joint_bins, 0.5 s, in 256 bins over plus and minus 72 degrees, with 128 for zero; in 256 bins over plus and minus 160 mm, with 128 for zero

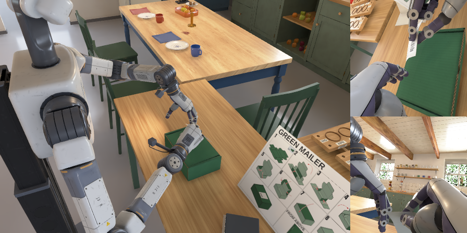R joints 2 33 -31 115 -23 -2 79, 508 -52 972, 51 73 -45, 64 3 77, 0, tips 16 41 124, 17 52 125, 6 45 63, -10 43 56, -22 42 51. L joints 52 32 -60 109 51 -81 22, 501 60 934, -14 11 -98, -74 65 18, 96, tips 15 13 123, 22 -106 124, 4 -107 125, -12 -107 121, -28 -103 103. Torso joints 744. Base. Camera 123 -854 1700, 29 74 -60, 93 -38 -2

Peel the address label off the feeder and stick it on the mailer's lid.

125 125 131 126 127 131 127 0 128 128 128 128 128 128 128 128 128 128 128 128 128 128 128 128 128 128 128 128 128 128 255 128 128 128 128 128 128 128 128 128 128 128 128 128 128 128 128 128 128 128
